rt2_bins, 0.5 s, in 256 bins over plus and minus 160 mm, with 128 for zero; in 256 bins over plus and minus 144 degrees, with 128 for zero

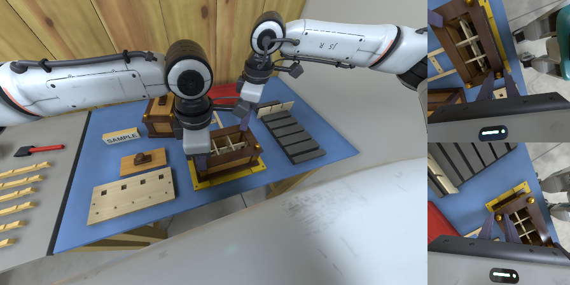R 431 -238 978, 0 0 -100, -77 64 0, 27. L 339 -55 979, -1 0 -100, -97 23 0, 27. Base. Head -19 54. Camera 139 -24 1340, 56 -19 -81, -32 -95 0

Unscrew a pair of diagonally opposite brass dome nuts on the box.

0 128 128 128 128 128 71 202 128 128 128 128 128 71 202 128 128 128 128 128
